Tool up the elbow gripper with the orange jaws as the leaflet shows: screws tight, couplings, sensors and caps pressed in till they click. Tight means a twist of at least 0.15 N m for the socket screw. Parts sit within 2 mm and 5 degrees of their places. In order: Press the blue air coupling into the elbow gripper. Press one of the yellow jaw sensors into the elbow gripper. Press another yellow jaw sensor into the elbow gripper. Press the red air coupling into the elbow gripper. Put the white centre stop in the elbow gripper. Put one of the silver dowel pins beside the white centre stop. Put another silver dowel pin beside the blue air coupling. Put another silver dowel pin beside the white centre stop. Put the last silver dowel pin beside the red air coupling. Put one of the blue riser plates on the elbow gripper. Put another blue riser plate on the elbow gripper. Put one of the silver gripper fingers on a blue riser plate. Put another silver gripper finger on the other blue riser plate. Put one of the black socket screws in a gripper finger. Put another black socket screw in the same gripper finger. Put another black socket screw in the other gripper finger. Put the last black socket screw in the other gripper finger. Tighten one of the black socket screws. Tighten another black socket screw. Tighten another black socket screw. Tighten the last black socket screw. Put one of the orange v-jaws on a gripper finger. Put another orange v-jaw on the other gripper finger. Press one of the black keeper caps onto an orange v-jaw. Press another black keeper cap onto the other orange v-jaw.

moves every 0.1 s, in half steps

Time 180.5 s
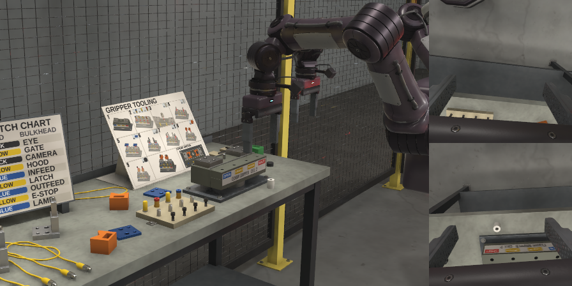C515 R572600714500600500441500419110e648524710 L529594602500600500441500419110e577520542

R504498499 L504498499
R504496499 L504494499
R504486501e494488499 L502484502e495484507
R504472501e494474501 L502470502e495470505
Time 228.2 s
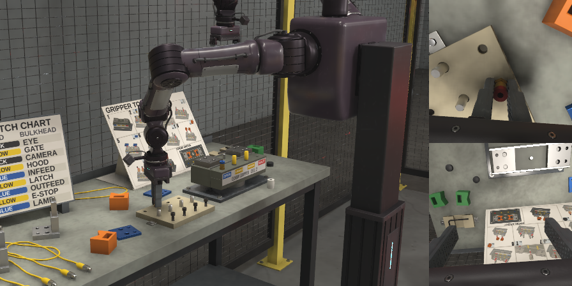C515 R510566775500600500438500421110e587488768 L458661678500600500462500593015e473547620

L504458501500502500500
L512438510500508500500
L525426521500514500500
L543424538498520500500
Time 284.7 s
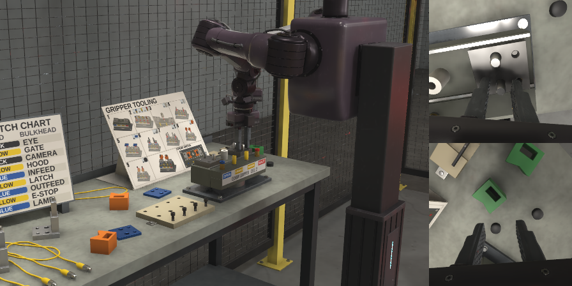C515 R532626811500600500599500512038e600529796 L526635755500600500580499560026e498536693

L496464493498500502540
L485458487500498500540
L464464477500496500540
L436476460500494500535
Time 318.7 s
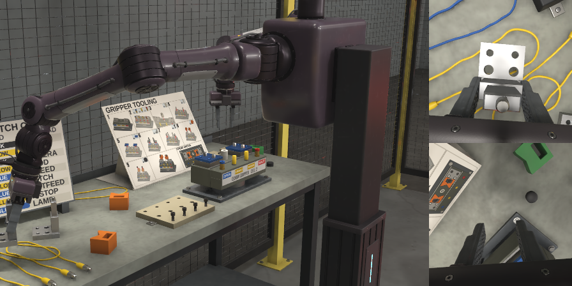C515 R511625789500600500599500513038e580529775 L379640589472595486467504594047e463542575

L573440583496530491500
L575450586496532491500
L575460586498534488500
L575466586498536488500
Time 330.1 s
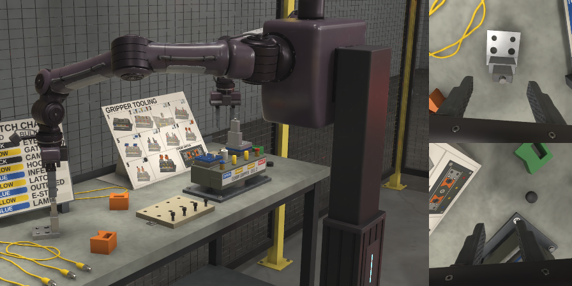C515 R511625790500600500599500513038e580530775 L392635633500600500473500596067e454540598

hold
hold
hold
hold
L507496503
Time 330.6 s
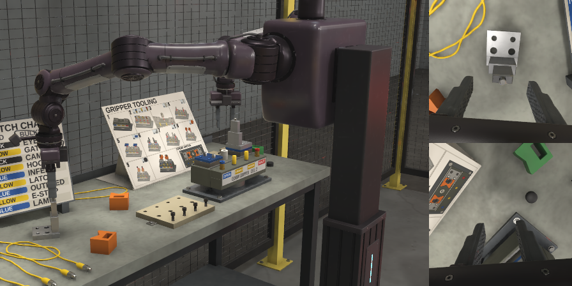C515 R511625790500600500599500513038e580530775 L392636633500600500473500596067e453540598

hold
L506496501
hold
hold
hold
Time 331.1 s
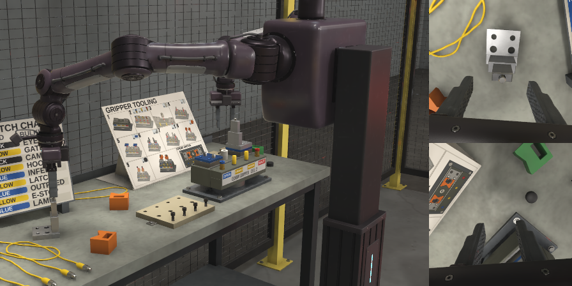C515 R511625790500600500599500513038e580530775 L393635633500600500473500596067e454540598

L502516502
L502536502500498500500
L502556502
L502568502500496500500
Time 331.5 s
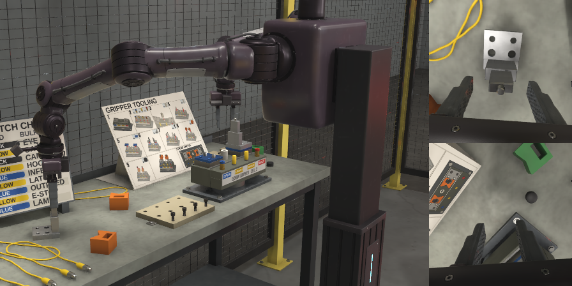C515 R511625790500600500599500513038e580530775 L392645634500600500472500596067e453544601

L504566501
L504554499
L504538499
L504526499
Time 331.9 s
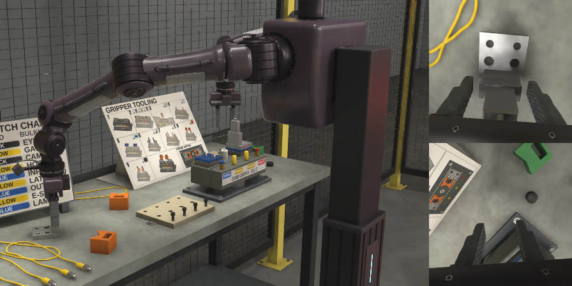C515 R511625790500600500599500513038e580530775 L392657634500600500470500596067e453551605

L504512499
hold
hold
L502496500500500502460
L504498499500500502460
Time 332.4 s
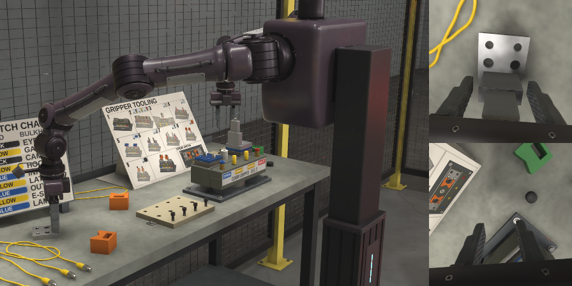C515 R511625790500600500599500513038e580530775 L392658634500600500470500596067e453552606

L504498499500500500460
hold
L504496499500500500460
L504498499500500500460
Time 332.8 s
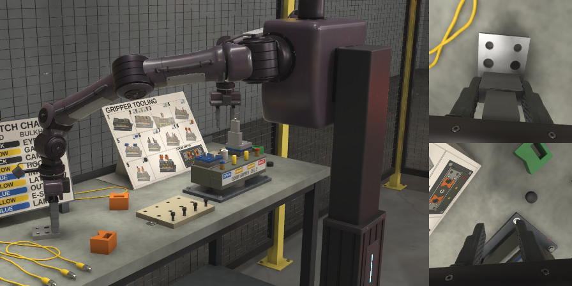C515 R511625790500600500599500513038e580530775 L392658634500600500470500596048e453552606

L504498499500500500490
L504498499500500500490
L504498499500500500490
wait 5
L507480503
L512460508500498500500
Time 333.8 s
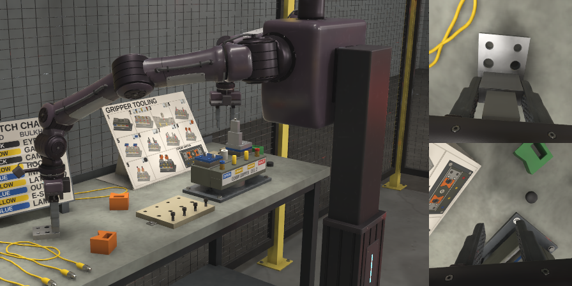C515 R511626790500600500599500513038e580530775 L393657634500600500471500596048e453551605

L527442523500496500500
L549436539500494500500
L569438555500492500500
Re489500498 L580446569500490500500e502474489
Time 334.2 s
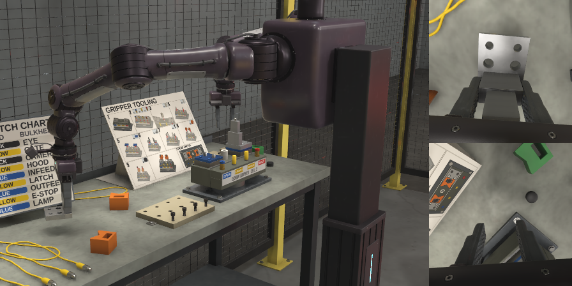C515 R511625789500600500599500513038e580530775 L402645642500600500466500594048e454544597

L585454574500488500500e498478502
L587460576500486500500
L587466576500486500500
L587468576500486500500e495490534
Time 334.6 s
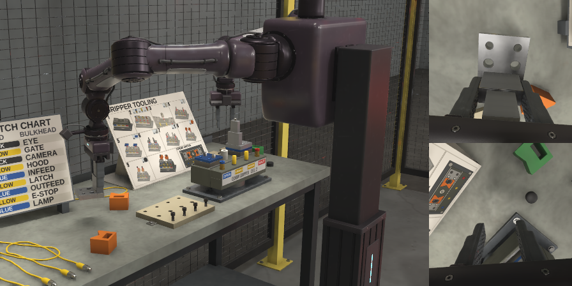C515 R511625790500600500599500513038e580529775 L420636659499600500457500590048e454541598

Re491504498 L587470576500484500500e491480545
L587472576500482500500e493470553
L589474575500482498500e494470560
L589474575500484498500e497476572
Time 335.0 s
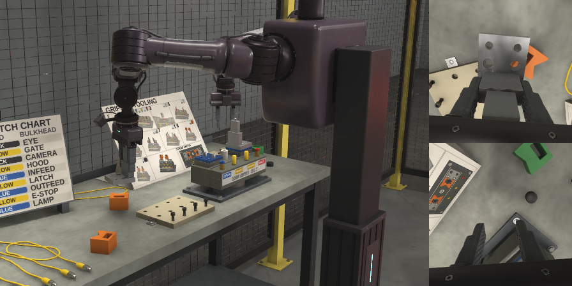C515 R511626790500600500599500513038e580530775 L440630676500600500445500584048e452535608

L587476576500484500500e500478578
L587476576502484500500e504482579
L587478574500484500500e512472585
L589480573500484500500e517478590
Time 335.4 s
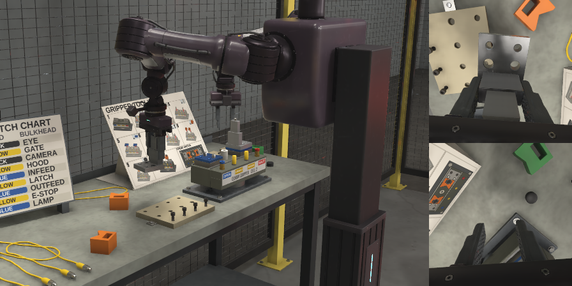C515 R511626790500600500599500513038e580529775 L456626691500600500437500577048e453530624

L590478577500484500500e523478591
L589480575500484500500e532478593
L587482576500486500500e535492591
L587482574502488500500e538500584
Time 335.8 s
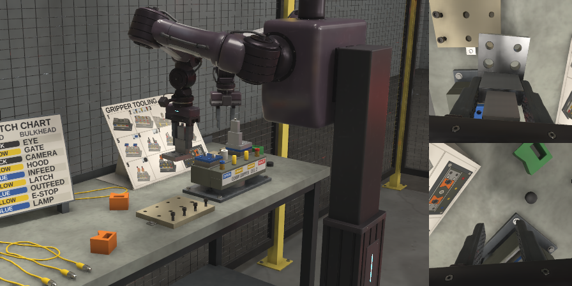C515 R511626790500600500599500513038e580529775 L478622710500600499427500568048e460526644

L584486570502490500500e548488584
L577488566502490500500e553488579
L564494554500492500500e548500565
L552500542500496500500
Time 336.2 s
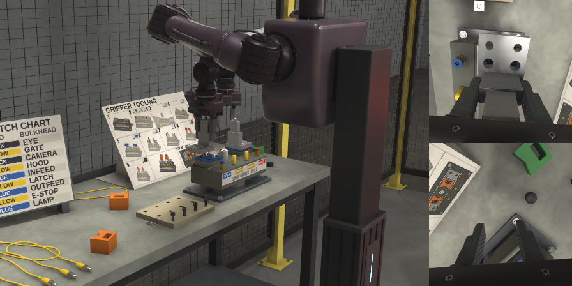C515 R512626790500600500599500513038e580529775 L495621725500600499422500563048e471524661

L537504529502498500500
L522508516
L509506504
hold
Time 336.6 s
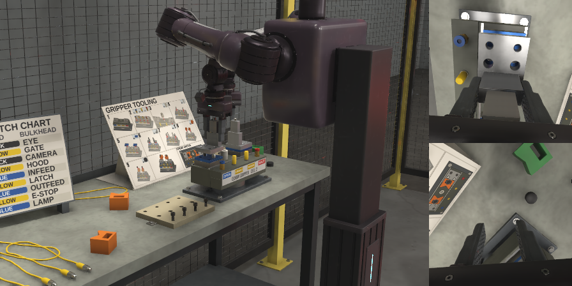C515 R511626790500600500599500513038e580529775 L501622731500600500421500562048e474527666

hold
hold
hold
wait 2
L499498494
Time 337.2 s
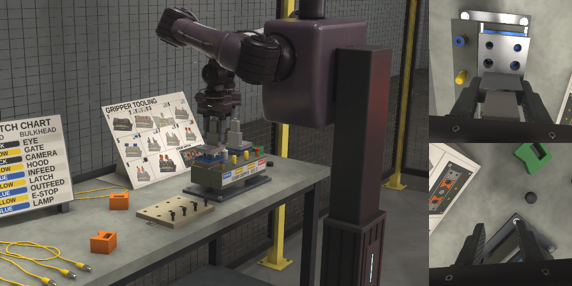C515 R511626790500600500599500513038e580529775 L501623730500600500421500562048e474527666

hold
L499496494
hold
hold
L502498498
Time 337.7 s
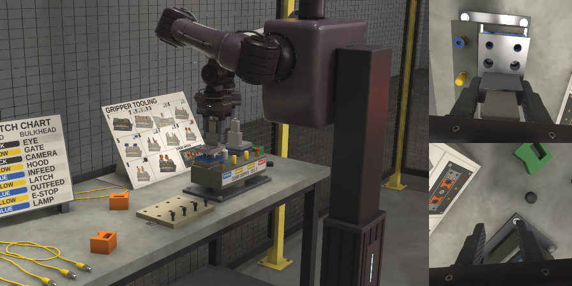C515 R511626790500600500599500513038e580529775 L501623730500600500421500562048e474527665

L502504498498500502500
L502508498
L502506498
L501506496
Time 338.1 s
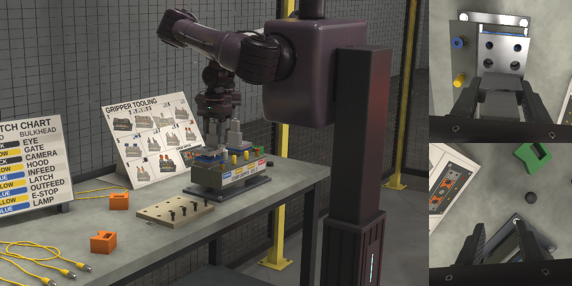C515 R511626790500600500599500513038e580529775 L501624730499600499421500562048e475528667

L501508496
L501506496
L501506496
L499506496
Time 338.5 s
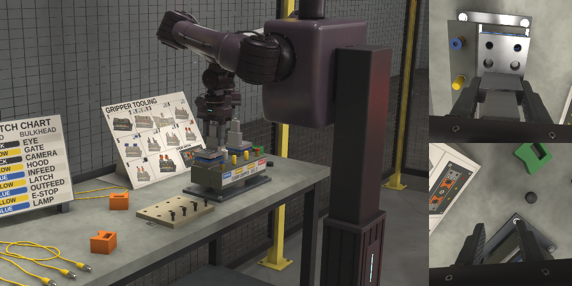C515 R511626790500600500599500513038e580529775 L501626730499600499421500562048e475529667

L499508496
L501506496
L501502496
hold
hold
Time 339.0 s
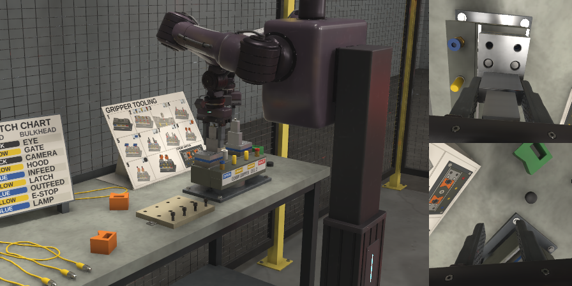C515 R511626790500600500599500513038e580529775 L501628730499600499421500562048e475530667

L500496498
hold
hold
L501498496
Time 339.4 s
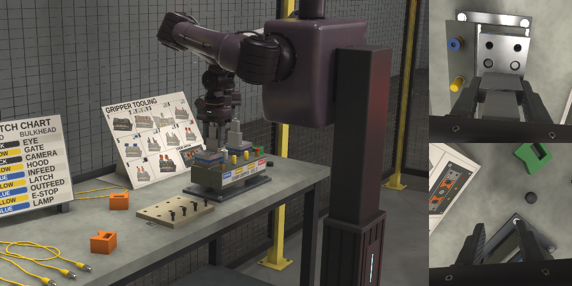C515 R511626790500600500599500513038e580529775 L501628730499600499421500562048e475530667

L501496496
hold
hold
hold
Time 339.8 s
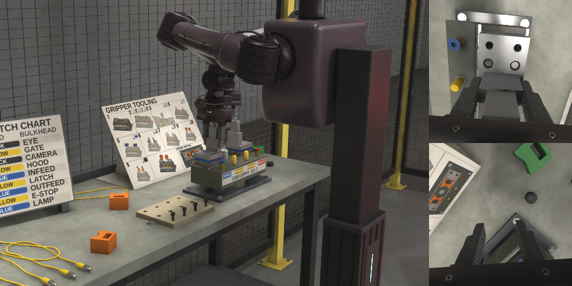C515 R511626790500600500599500513038e580529775 L501627730499600499421500562048e475530667

L499498496500500500516
hold
hold
L502498498
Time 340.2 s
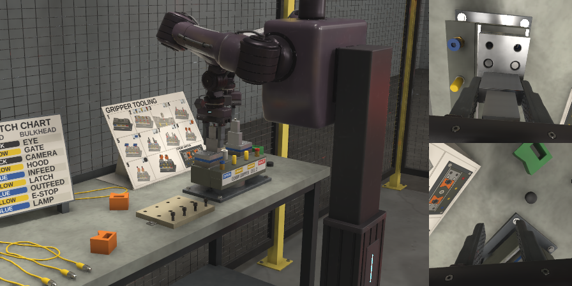C515 R511626790500600500599500513038e580529775 L501628730499600499421500562049e475530667

hold
hold
L501496496
L501484496
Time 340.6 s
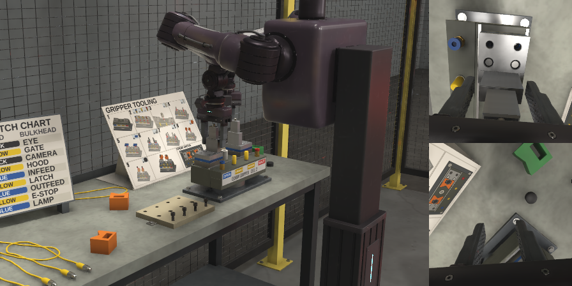C515 R511626790500600500599500513038e580529775 L501627730499600499421500562064e475529667

L501468496
L501444496e505464493
L501426496e510442490
L501424496e512444489
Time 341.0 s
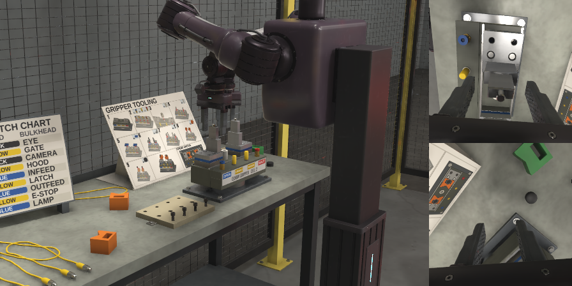C515 R511625790500600500599500513038e580529775 L501614730499600500421500562064e476521665

L498430492e514448489
L486442481e505450476
L472452463e488460462
L453464440e467474441
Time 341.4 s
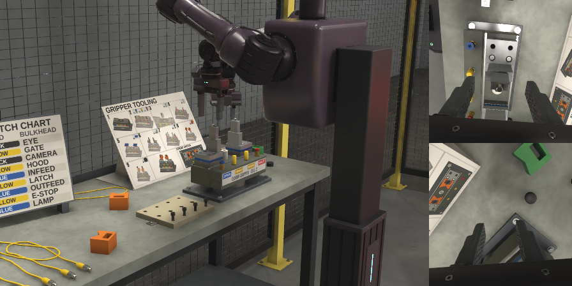C515 R512626790500600500599500513038e580529775 L497602725499600499421500562064e475510659

L439470423e458480425
L431478414e456486415
L428482411500500500500e461490412
L430486410e467494409
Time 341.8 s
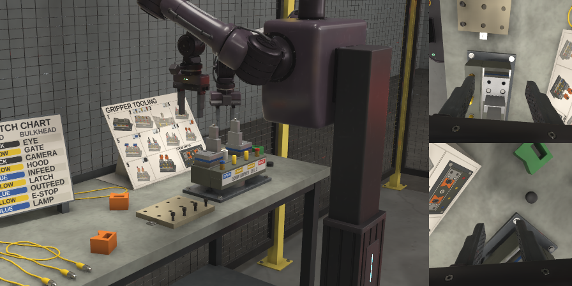C515 R511625790500600500599500513038e580529775 L481597706499600500421500562064e466506639

L430490410e475498411
L433494416e480502416
L439498423e486506425
L450506435500500500500e490510441
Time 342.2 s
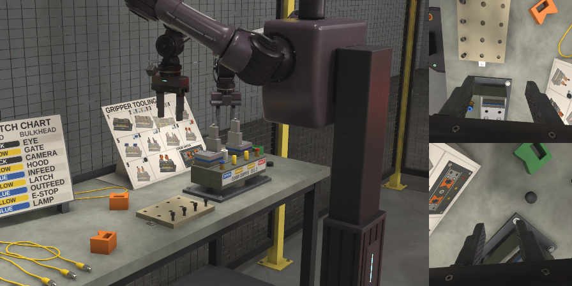C515 R511626790500600500599500513038e580530775 L466597689500600500421500562064e461506619

L461512449e493512457
L475516466
L486518481
L496512491
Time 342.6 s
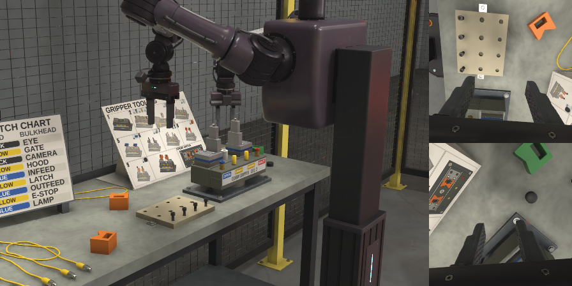C515 R511625790500600500599500513038e580530775 L461600683500600500422500562064e460509611

hold
hold
hold
hold
hold
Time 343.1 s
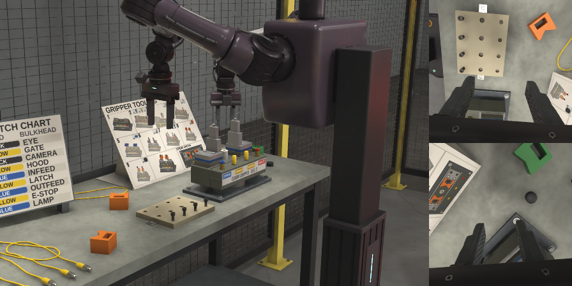C515 R511625790500600500599500513038e580530775 L461601683500600500421500562064e460509611

B500496500
B499486500
B497472500
B496460500
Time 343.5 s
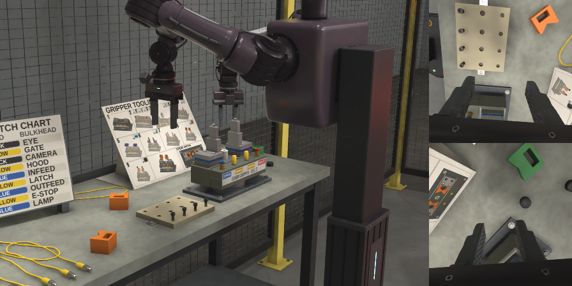C515 R516625795501600500599499513038e584530780 L465601688500600500421500562064e464509616

B495454500
B495453499
B496459499
B497469500
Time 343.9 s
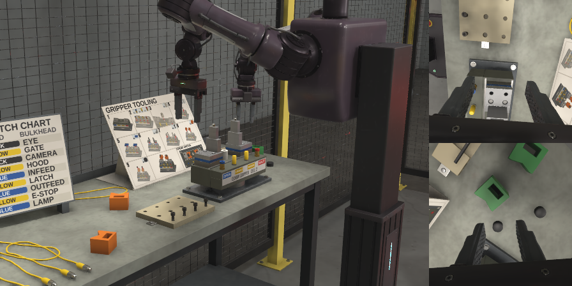C515 R531626810500600499599501512038e598530794 L480600703499600499422500562064e477509631

B498484501
hold
hold
hold
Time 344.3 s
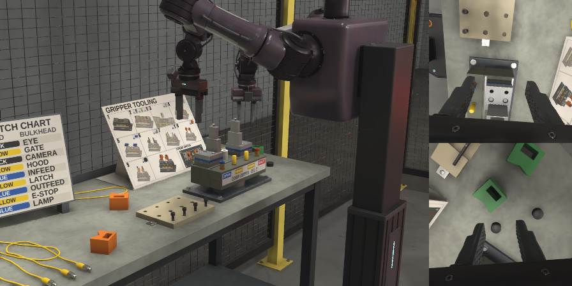C515 R531625811500600500599500513038e600529797 L481601704500600500421500562064e480510632

hold
hold
hold
hold
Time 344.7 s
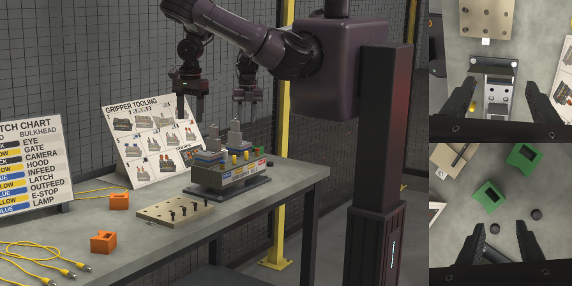C515 R533626812500600500599500513038e601530797 L482601705500600500421500562064e480509633

hold
hold
hold
L509514486500500500464
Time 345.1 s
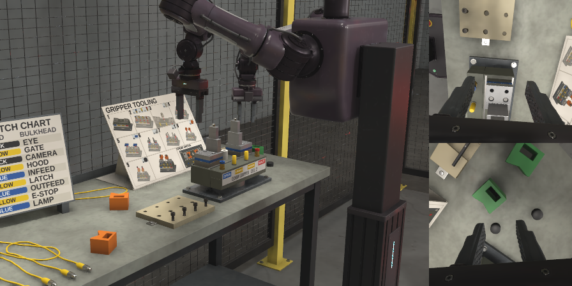C515 R532625811500600500599500513038e601530797 L482601704500600500421500562064e480509633

L517532474
L525552456
L533568442
L535582433
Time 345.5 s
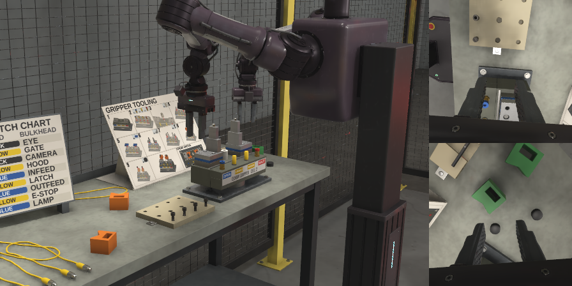C515 R532626812500600500599500513038e601530797 L487612696500600500421500562035e478515627

L537592431502498500500
L534598440e486572470
L527598452e487584476
L518588468e490578484
